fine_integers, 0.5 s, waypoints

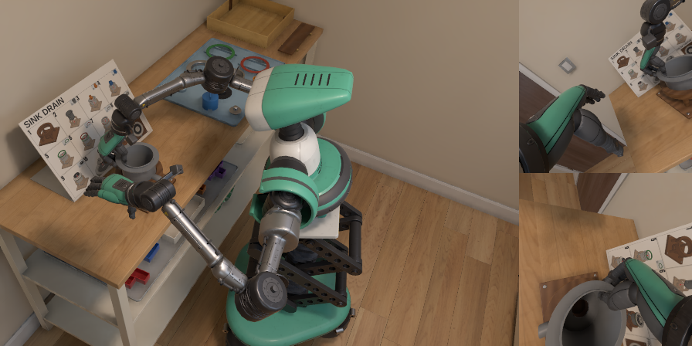R 611 75 130, -22 -17 -96, 84 46 -28, 0, tips 15 39 124, 20 51 125, 3 52 124, -12 47 122, -29 49 109. L 517 328 270, 32 -13 -94, -87 35 -34, 96, tips 15 12 123, 21 -106 124, 4 -106 125, -13 -107 122, -28 -104 102. Base. Camera 118 1066 1235, 4 -69 -72, -98 -15 10
61112,7510,13032,-15312,-25936,4004,0,1470,3869,12362,2047,5150,12536,329,5162,12444,-1245,4737,12214,-2852,4901,10932,51729,32790,27018,-16285,24210,-4308,9600,1508,1201,12308,2107,-10567,12423,399,-10621,12529,-1252,-10689,12154,-2812,-10438,10221,0,0,0

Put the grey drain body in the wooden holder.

60915,7480,12032,-15249,-25943,3881,0,1699,6773,10964,1921,3092,11522,420,4469,12126,-1239,4784,12200,-2752,4702,10832,51754,32789,26978,-16282,24208,-4308,9600,1508,1201,12308,2107,-10567,12423,399,-10621,12529,-1252,-10689,12154,-2813,-10438,10221,-14,-24,-1
